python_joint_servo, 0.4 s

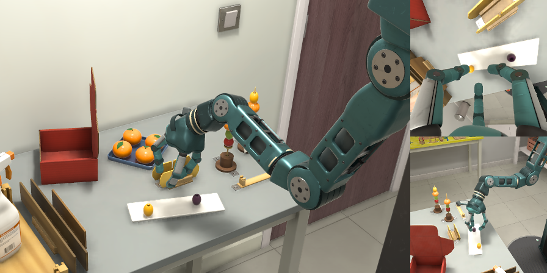R joints -16 17 88 27 -58 154, 537 203 106, 11 23 -97, -76 -61 -23, 41, tips 0 -29 152, 25 14 152, -25 14 152. Torso joints 726. Camera -673 700 1047, 76 -36 -54, -39 -92 7
arm.servo_j([-0.277, 0.289, 1.535, 0.478, -1.005, 2.693])
arm.gripper.move(0.041)
arm.move_thumb(0.000, -0.029, 0.152)
arm.move_index(0.025, 0.014, 0.152)
arm.move_middle(-0.025, 0.014, 0.152)
torso.move(0.726)

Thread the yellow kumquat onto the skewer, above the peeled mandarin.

arm.servo_j([-0.372, 0.292, 1.417, 0.487, -0.890, 2.690])
arm.move_index(0.025, 0.015, 0.152)
arm.move_middle(-0.024, 0.014, 0.152)
